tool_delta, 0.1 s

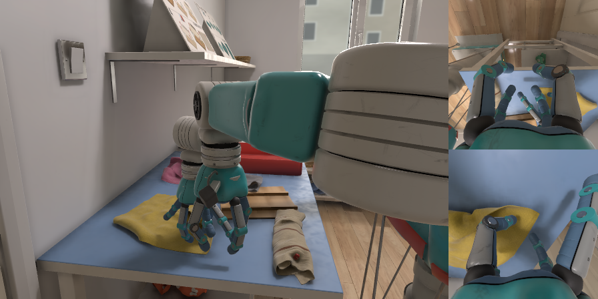R -56 334 603, 1 100 -3, -60 -2 -80, 33, tips 0 -23 124, 96 0 108, 0 23 123, -94 0 110. L -4 261 454, 0 100 0, -82 0 -57, 44, tips 0 29 123, 29 0 123, 0 -29 123, -29 0 123. Base. Camera 371, 0 24 97, 100 0 0

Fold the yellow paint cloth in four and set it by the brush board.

R501498501501500484501t500500500i500500500m500500500r497500498 L500500500500500500501t500500500i500500500m500500500r500500500 B500500500
